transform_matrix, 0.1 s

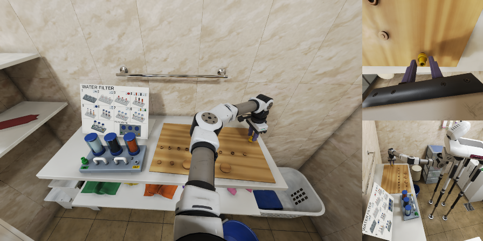R 901 -156 873, 5 -10 -99, 87 49 -1, 32. Base. Head 20 39. Camera 250 29 1432, 73 27 -63, 34 -94 0
matrix: -0.484 0.874 0.047 0.901 0.868 0.486 -0.098 -0.156 -0.108 -0.007 -0.994 0.873; gripper: 0.032
base: 0.000 0.000 0.000
head: 0.351 0.682

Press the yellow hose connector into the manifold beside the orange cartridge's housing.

matrix: -0.484 0.874 0.047 0.901 0.868 0.486 -0.098 -0.156 -0.109 -0.006 -0.994 0.874; gripper: 0.010
